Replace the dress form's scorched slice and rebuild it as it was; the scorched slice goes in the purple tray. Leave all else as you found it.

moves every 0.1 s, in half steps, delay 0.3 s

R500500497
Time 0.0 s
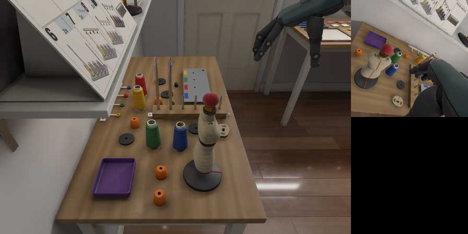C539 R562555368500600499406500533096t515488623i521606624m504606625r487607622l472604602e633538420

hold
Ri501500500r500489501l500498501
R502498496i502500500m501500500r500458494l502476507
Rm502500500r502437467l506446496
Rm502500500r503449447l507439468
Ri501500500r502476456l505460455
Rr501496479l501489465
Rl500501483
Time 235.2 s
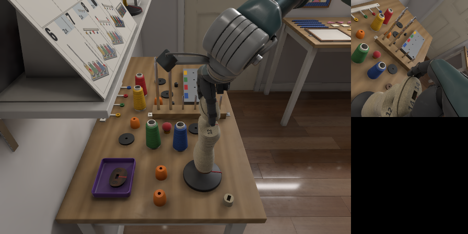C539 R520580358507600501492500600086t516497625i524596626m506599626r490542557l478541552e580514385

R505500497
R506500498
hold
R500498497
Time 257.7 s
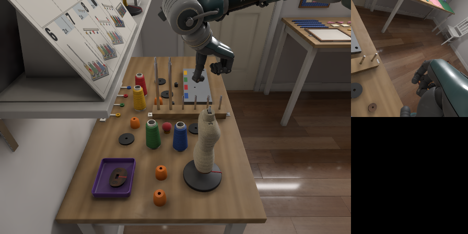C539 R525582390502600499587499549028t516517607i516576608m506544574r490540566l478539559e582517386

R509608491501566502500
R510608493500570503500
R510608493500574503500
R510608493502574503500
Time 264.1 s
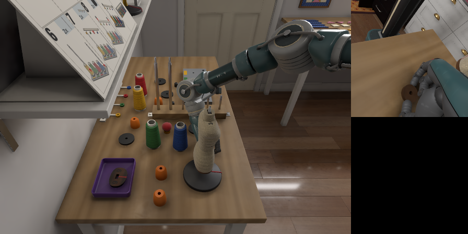C539 R528650388500600500547500412015t517526606i518569607m506544567r491540559l479540554e573555381

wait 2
R502498496r500501499
R503494498
R503492498
R503490498
R502488496
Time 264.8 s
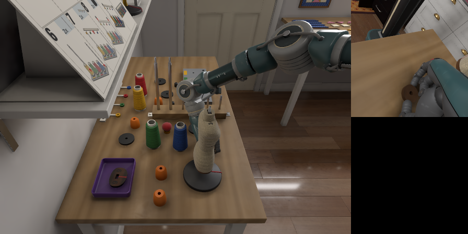C539 R528650388500600500547500412016t517526606i517568607m506545564r490541558l478541552e573555381

R502486496
R502488499
R502492499
hold
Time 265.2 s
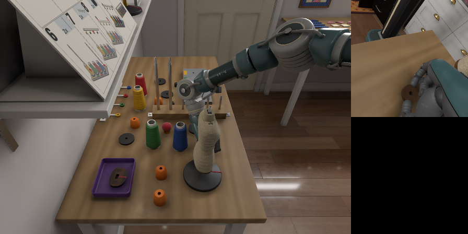C539 R528648388500600500547500412016t517526606i517568607m506545564r490542557l478541552e573554382

hold
hold
R503492498
R503488498
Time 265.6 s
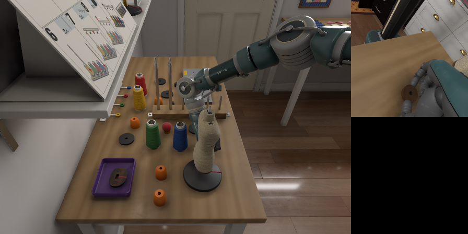C539 R528647388500600500547500412016t517526606i517568607m506545564r490542557l478541552e574553382

R503480498
R507474495500498500500
R525460490500484500500
R550448484500470500500
R574440477500452500500
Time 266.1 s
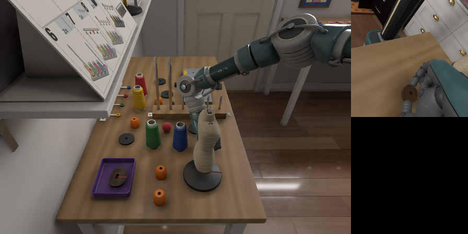C539 R528645388500600500547500412016t517526606i517568607m506545564r490542557l478541552e575552383

R588440472499438498500
R592438467498426497500
R588436465498420497500
R577430463499412498500
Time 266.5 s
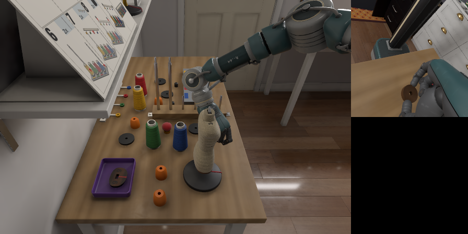C539 R536635386500600501563501423016t517526606i517568607m506545564r490542557l478541552e584543389

R563426461499406498500e550476509
R544422459500404497500e532478504
R526422460500404497500e518480502
R504422460500404497500
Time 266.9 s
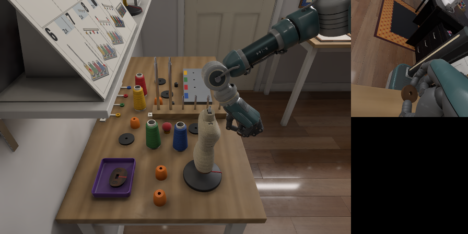C539 R554623380499600500595501468016t517526606i517568607m506545564r490542557l478541552e599536394

R484422460500404497500
R461424459500404497500
R443424462500404497500
R427428466500410500500e458464486
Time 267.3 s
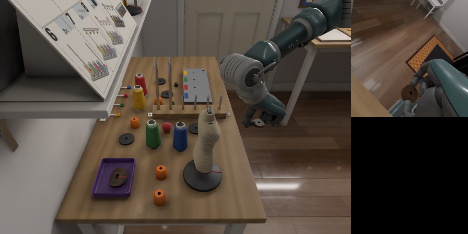C539 R560609373499600500596501527016t517526606i517568607m506545564r490542557l478541552e604532395

R418432467500416500500e460458484
R412438469500424500500
R412444472500432500500
R423456478500446500500
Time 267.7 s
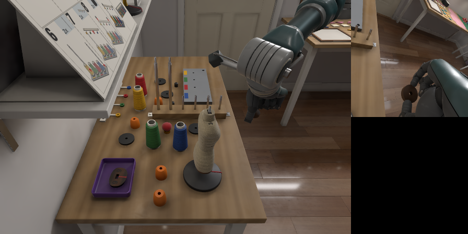C539 R550592365500600500552500585016t517526606i517568607m506545564r490542557l478541552e597526393

R442468484500460500500
R469482490501478502500
hold
hold
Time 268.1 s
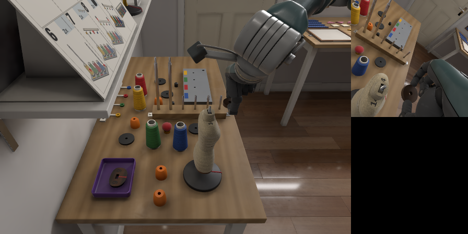C539 R532580360500600500507500600016t517526606i517568607m506545564r490542557l478541552e589519390

hold
hold
R500500497
hold
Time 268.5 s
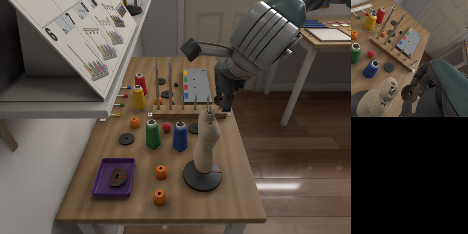C539 R528578359500600501497499600016t517526606i517568607m506545564r490542557l478541552e588518389

hold
R503500498
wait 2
R489500498
R476504497500498500500
R472508498
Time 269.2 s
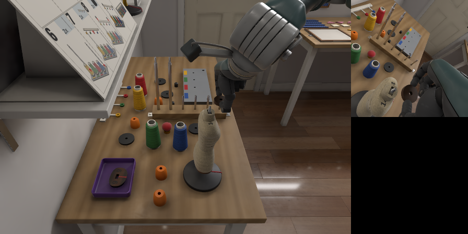C539 R528579359500600500497500600016t517526606i517568607m506545564r490542557l478541552e588518389

R476510497
R487506499
hold
hold
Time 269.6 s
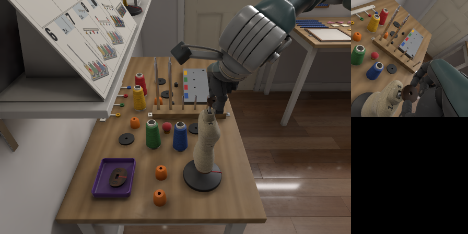C539 R523580359500600500496500600016t517526606i517568607m506545564r490542557l478541552e585518388

hold
R502498496
hold
hold
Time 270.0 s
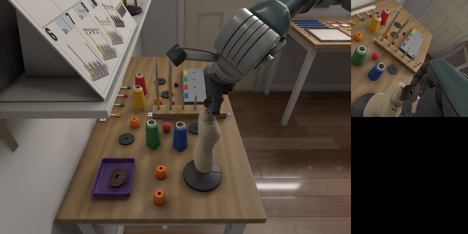C539 R522581359500600500496500600016t517526606i517568607m506545564r490542557l478541552e584518387

R500498497
hold
hold
R502498496
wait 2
R503502498
R503504498
R503506498
R502504499
R500506497
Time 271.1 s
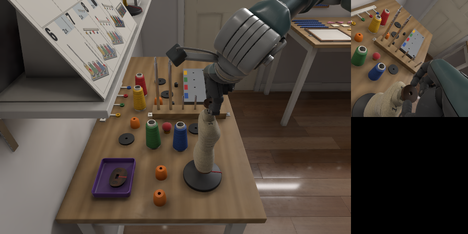C539 R522581359500600500496500600016t517526606i517568607m506545564r490542557l478541552e584518387

R500506497
R502508496
R503508498
R503510498t499503499
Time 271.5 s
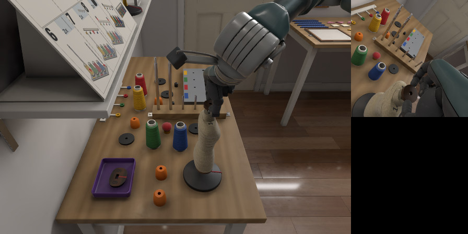C539 R522582359500600500496500600016t517526606i517568607m506545564r490542557l478541552e584518387

R502510499
R500510497
R503508498
R503504498e498496497
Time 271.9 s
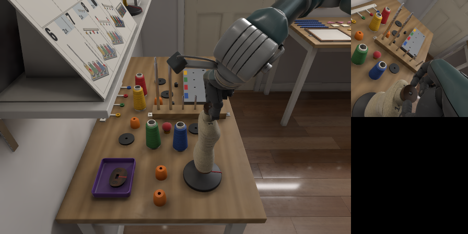C539 R522584359500600500496500600015t517526606i517568607m506545564r490542557l478541552e583519387

R502498496e500502500
hold
R502500499
hold
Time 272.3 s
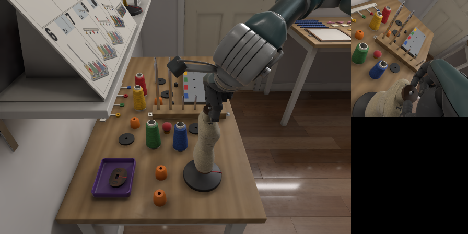C539 R522585359500600500496500600015t516526606i517568607m506545564r490542557l478541552e583519387

hold
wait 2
R503498498t500501500i500499500
Rt500499500i500501500
hold
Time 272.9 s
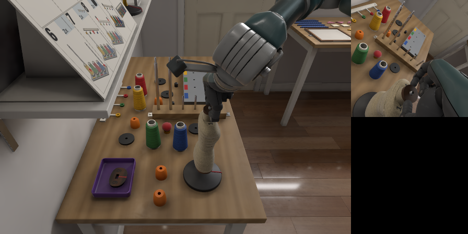C539 R522585359500600500496500600015t516526606i517568607m506545564r490542557l478541552e583520387

Rt500498500i500502500
Rt500497500i500502500
Rt499494501i499505500
Rt499494500i499506500m500499505r500500503l500499503
Rm500499507r500499504
Rt500498500m500499507r500499503
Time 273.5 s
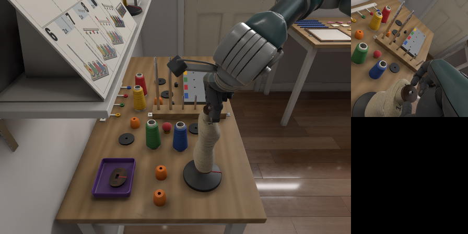C539 R522585359500600500496500600020t516523606i517571608m506545564r490542557l478541552e583520387

Rm500500505r500498504l500500502
hold
Rm500500502r500499503l500500502
R500488497r500500502
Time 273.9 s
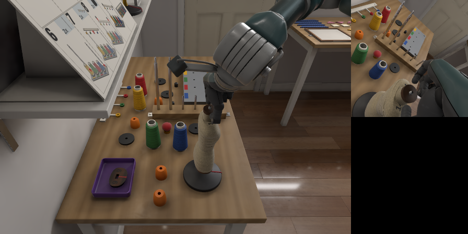C539 R522585359500600500496500600027t516518606i516576608m506544572r490541561l478540555e583520387

R500472497r500500502l500500502
R500458497l501500501
R502452496r500501501l501500501
R502454496r500501501
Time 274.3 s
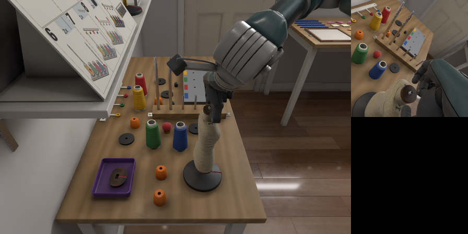C539 R522584359500600500496500600027t516518607i516577608m506544574r490540564l478540557e583520387

R500460497l500499501
R502474499
hold
hold
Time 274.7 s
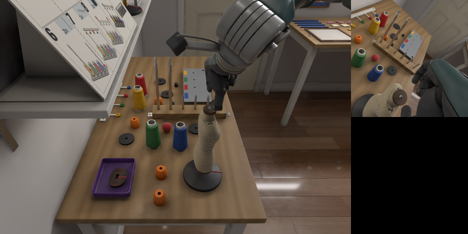C539 R522575359500600500496500600027t516518607i516577608m506544574r490540566l479540558e585517387

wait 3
Rt501499502i500502504m500500502
Rt502493511i501510513m499503518
Rt503483516i503520516m499517538
Rt498475513i507524511m500548546
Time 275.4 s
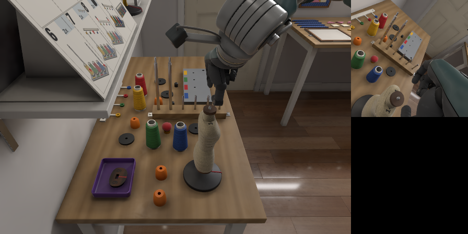C539 R522573359500600500496500600027t516518607i516577608m506544574r490540566l478539559e585516387

Rt500478506i505514505m501559532
Rt498487501i505505502m501539513
Ri502503500m501522501
hold
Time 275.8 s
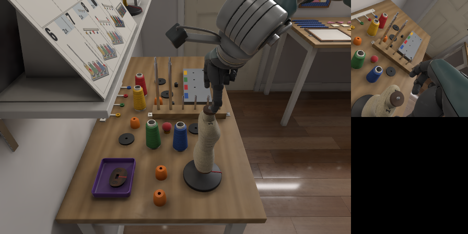C539 R522573359500600500496500600075t517497623i521601624m505573621r490540566l478539559e585516387

Rt499499500
Rt499501500i500497501m500499499
R498482504500498500500t499506501i500490501m500493499
R494462512500492500500t500512502i500485501m500489500
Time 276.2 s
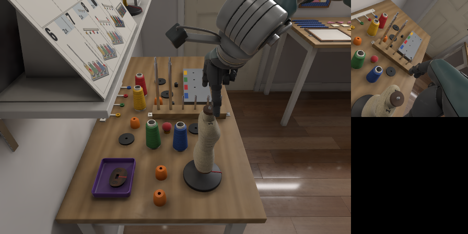C539 R522573359500600500496500600096t516488623i523605624m506606626r490540566l478539559e585516387

R478472535500476500500t500514501m500487500
R463502563500460500500i500490499m500487500
R454532581502452499500i500496500m500488500
R454546584502452499500i500495500m500495500
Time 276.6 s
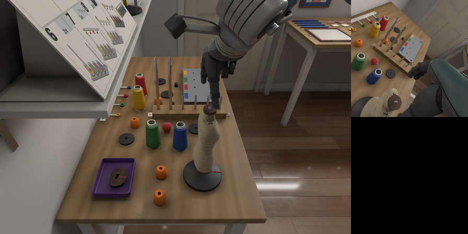C539 R521568361500600500492500600085t515495624i523593626m506597625r490540566l478539559e586515388

R457554577500452500500t500501498i500495500m500495500
R458560572500454500500t500507499e534526513
R461568569501456502500t500503500i500498500m500497500r500500499l501500500
R461572567501458502500m500499500r500499500
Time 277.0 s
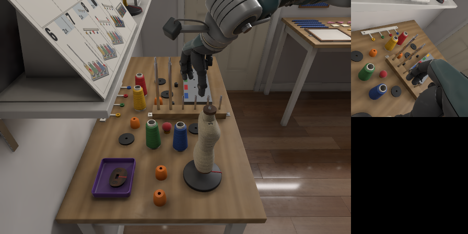C539 R513573375501600500465501594066t515504625i523586625m506585625r490540566l478539559e594520391

R466580563500460500500t500501500r500499500
R467582557500464500500t500506500i500497500m500498500r500500499
R470584555501466502500t500501500i501500500m500501500r500501500
R471586552501466502500t500502500m500501500
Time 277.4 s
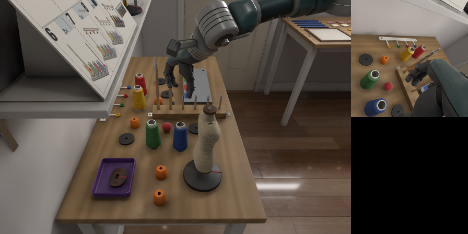C539 R503589391501600499435501576060t515507624i523583625m506582625r490540566l479539559e598525393

R473588548500468500500i500501500m500501500
R475592544500472500500e455524488
R480594534501478502500e455532488
R487596524501484502500e458550486
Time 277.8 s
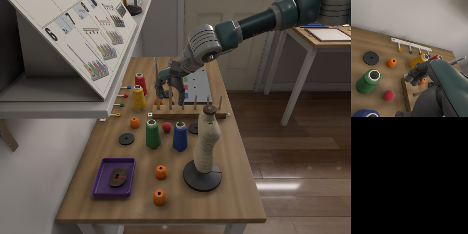C539 R496606402502600500419502558057t515511624i524582625m506583625r490540566l479539559e596530393

R495586511
R501570504501496502500
R500538497
R503516498
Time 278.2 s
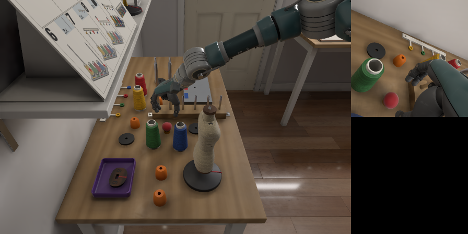C539 R492625409502600500411502546056t515511624i524582625m506582625r490540566l479539559e587537391

hold
hold
R503510493t500502500i500498500m500498500
R503522490t500505500i500495500m500495500
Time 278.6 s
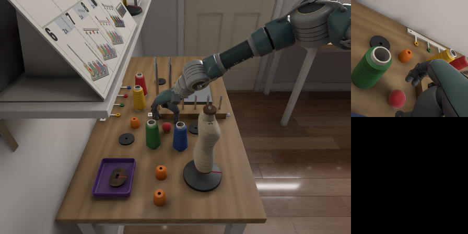C539 R491633410502600500411501545056t515511624i524582625m506582625r490540566l479539559e584542389

R503530490t500505500
R503526493498500501500t500501500i500499500m500499500
R502524496t500505500i500498500m500498500r500500499
R502520496500500500500t500501500r500499500
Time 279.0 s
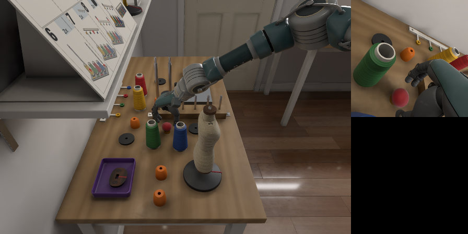C539 R491636409502600500411501545050t515514624i524579625m506579625r490540566l479539559e583543389

R502514496t500503500r500500499
Rt500506499i500496499m500496499r500500498l500500498
Rt499500500i500499500m500499500r500500501l500500501
Rt500499500i500501500r500500501
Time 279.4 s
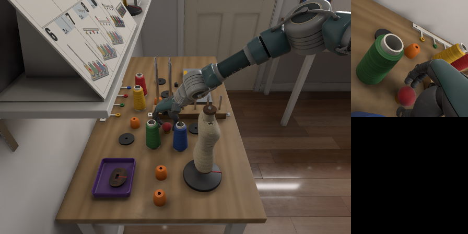C539 R491641409502600499411502545044t515517624i524577625m506577625r490540566l479539559e581545388

Rt500501501i500499501m500499501
Rt500504500i500496500m500496500
Rt500505500m500495500
Rt500505500i500495500m500495500
Rt500505500i500495500m500495500
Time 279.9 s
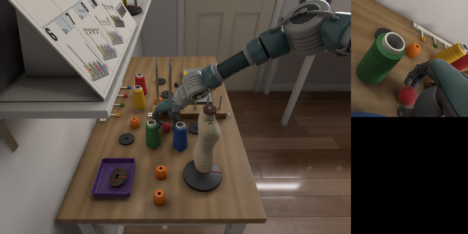C539 R491641409502600499411502545042t515519624i524576625m506575625r490540566l479539560e581546387

Rt500503499i500499500m500499499l500500499
Rt500507498i500499499m500497498r500500498l500500498
Rt501510497i499498499m500497498r500500497l501500497
Rt501509498i499497499m500496499r500500497
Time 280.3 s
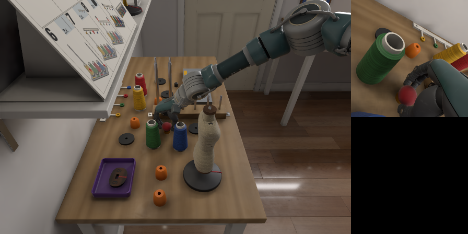C539 R491641409502600499411502545033t515522625i524570626m506571626r490540566l479539560e581546387

Ri499495499m500495499r500500497l501500497
Rr500500497
Rt500508499r500500497l500500498
Rr500500497l500500498
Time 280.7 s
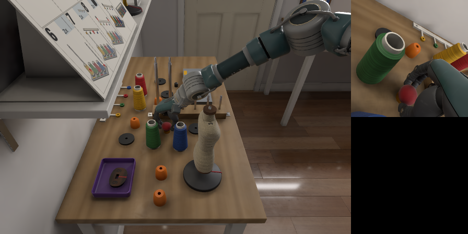C539 R491641409502600499411502545032t516524624i523571625m506571625r490540563l479539557e581546387

hold
R502488496r500501497l500501498
R502478496
R504466495
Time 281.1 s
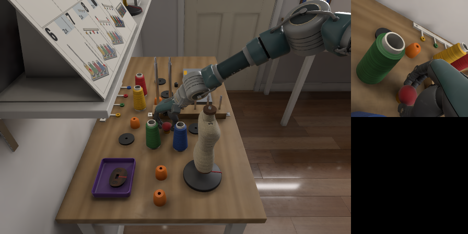C539 R491641409502600499411502545032t515524624i523570625m506571625r490540560l479540554e581546387

R506458491500502500500r499501499l500501498
R512446482500506500500
R519434475500508500500
R525424465500510500500t499508498r500501499
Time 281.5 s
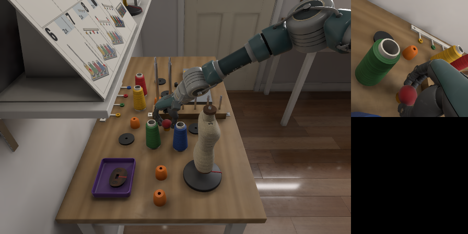C539 R491637409502600500411502546032t515524624i523570625m506571625r490541557l479541552e582544388

R528420460500512500500
R529420458500514500500e544472513
R529420458500516500500
R529420458498516501500
